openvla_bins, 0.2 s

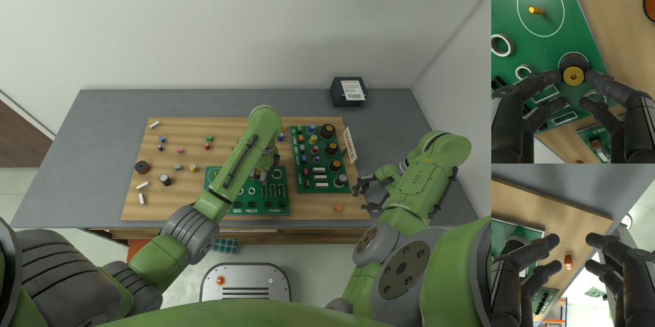R 377 112 707, -32 57 76, 36 81 -46, 29, tips 18 -23 147, 18 22 146, -18 22 146, -18 -23 146. L 63 33 762, 6 53 85, 50 -75 43, 27, tips 19 21 147, 18 -22 146, -18 -16 145, -18 16 145. Base. Head 0 60. Camera 732, 0 -50 -87

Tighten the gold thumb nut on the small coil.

128 128 128 128 128 128 60 128 128 128 128 128 128 128 128 128 128 128 128 130 123 130 128 84 52 62 128 128 128 128 129 128 128 126 129 128 130 129 128 128 128 128 128
